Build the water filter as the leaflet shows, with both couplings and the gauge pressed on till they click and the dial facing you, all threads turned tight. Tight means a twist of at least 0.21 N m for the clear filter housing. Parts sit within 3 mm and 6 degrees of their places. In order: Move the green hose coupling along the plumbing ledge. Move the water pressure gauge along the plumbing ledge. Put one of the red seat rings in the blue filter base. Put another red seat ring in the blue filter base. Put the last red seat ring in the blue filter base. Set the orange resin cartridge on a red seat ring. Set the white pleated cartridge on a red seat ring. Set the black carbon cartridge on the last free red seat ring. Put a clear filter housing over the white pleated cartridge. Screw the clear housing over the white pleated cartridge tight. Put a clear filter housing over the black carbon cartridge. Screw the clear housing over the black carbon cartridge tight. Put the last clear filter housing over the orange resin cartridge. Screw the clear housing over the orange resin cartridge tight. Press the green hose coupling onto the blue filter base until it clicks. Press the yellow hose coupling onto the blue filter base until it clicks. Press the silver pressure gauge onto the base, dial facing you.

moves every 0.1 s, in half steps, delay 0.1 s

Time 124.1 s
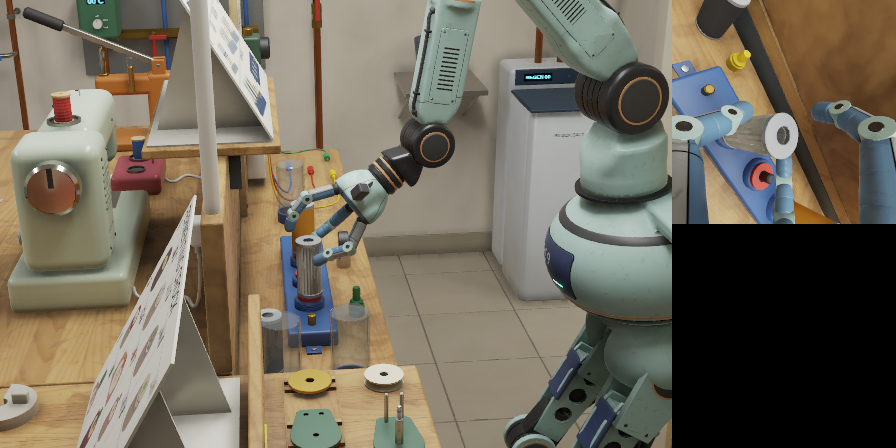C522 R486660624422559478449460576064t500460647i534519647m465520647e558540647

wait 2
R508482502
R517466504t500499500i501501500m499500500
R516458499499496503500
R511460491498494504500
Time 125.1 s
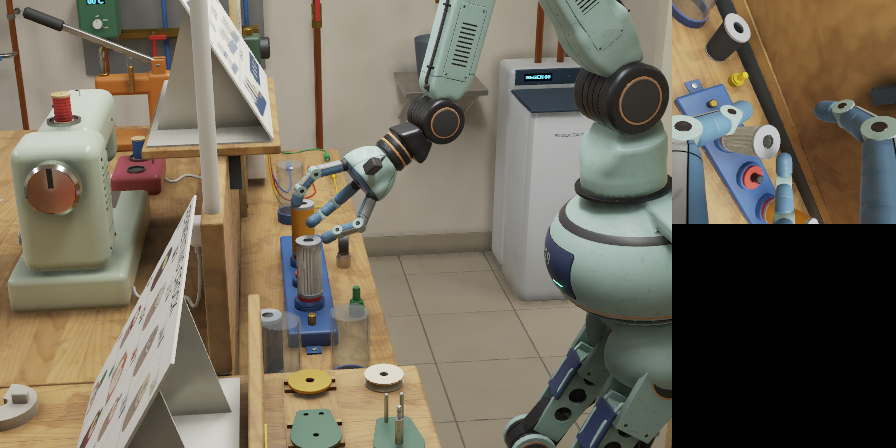C522 R490647614425557467440461569066t500459647i535520647m465520647e569532649

R491520415504472495500
R479540419505472492500
R466552427505474492500
R460556440506478494500
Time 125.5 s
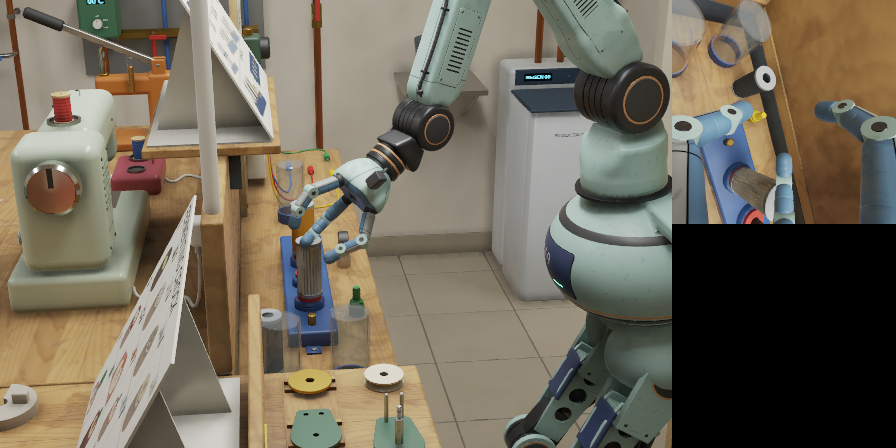C522 R486654596435562455426462555066t500459647i535521647m465520647e562538643

R461550454505484497500
R468538468503490498500
R483520485
hold
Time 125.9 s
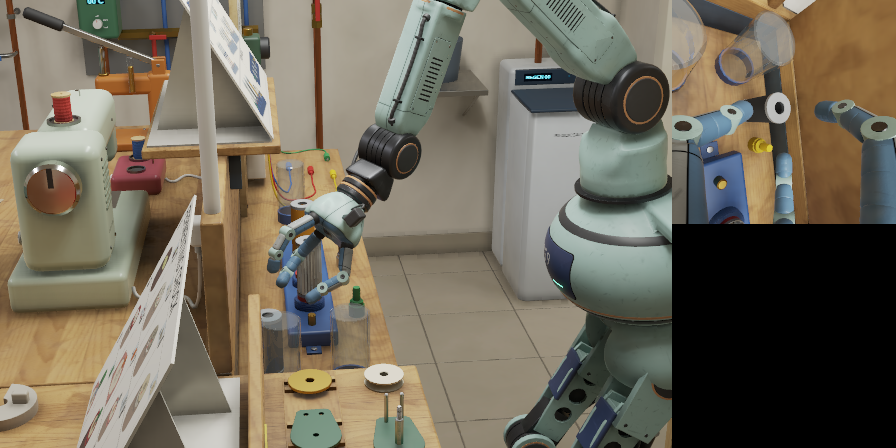C522 R480662589440564452421462547066t500459647i535521647m465520647e554546638

hold
hold
R487514494
R473530487
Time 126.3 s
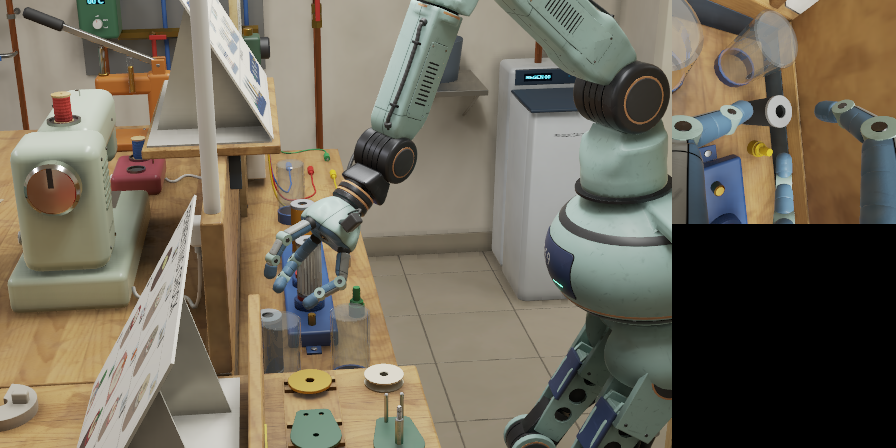C522 R479663588440564452421462547066t500459647i535521647m465520647e553547638

R468536480
R469534477
R475526480
R483518487
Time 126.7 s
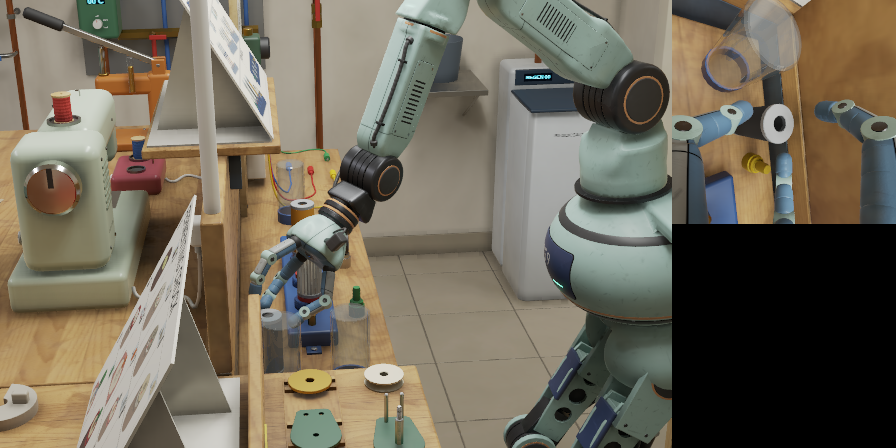C522 R473670584441564452420462547066t500459647i535521647m465520647e547555635

R491510494
R498504497
hold
R500500500
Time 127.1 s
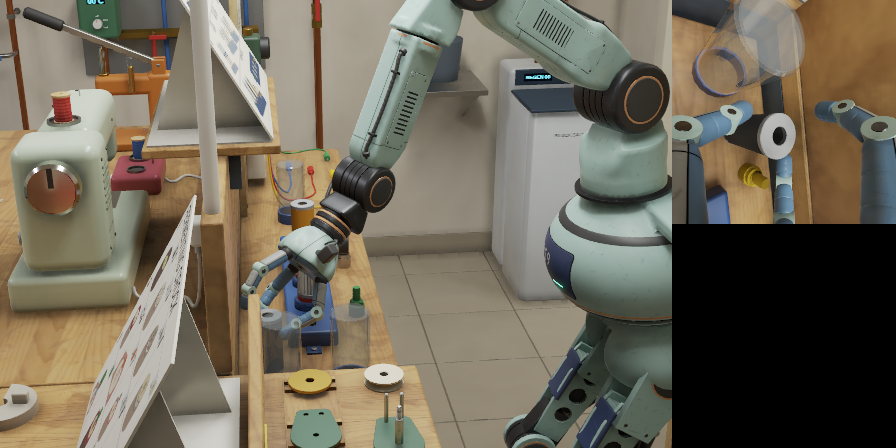C522 R471672582440564452421462547066t500459647i535521647m465520647e547557634

Rt500506500i495497500m505497500
Rt500512500i490494500m511494500
Rt500512500i490494500m511494500
Rt500503500i499499500m502499500
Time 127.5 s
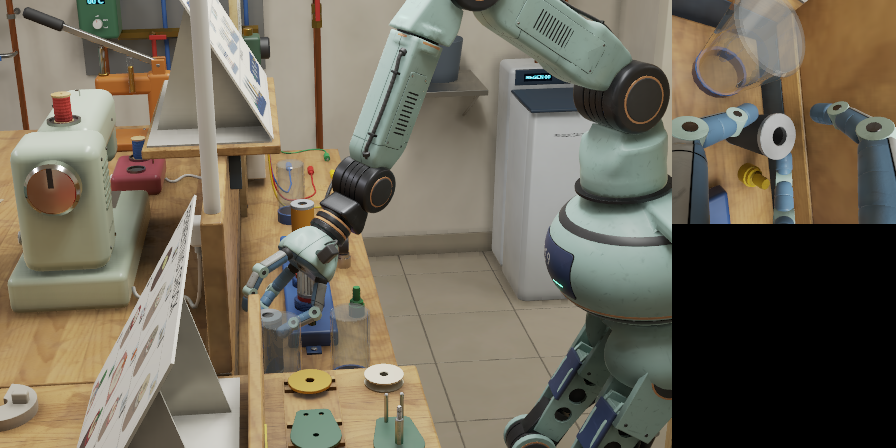C522 R471672582440564452421462547045t500470647i526515647m473516647e546557634

Rt500505499i493496498m507496498
Rt500511496i487492494m514492494
Rt500517494i479488491m521488491
Ri485491493m517488492
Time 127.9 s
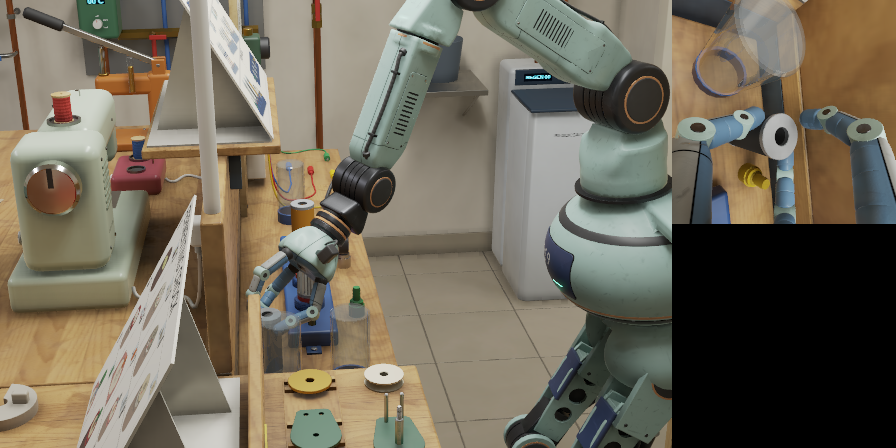C522 R471672583440564452421462547033t500472646i515509642m479517645e546557634

Rt500515494i491495496m514485492
Rt500515494i497498499m513483492
Rm513482492
Ri497499500m512482492
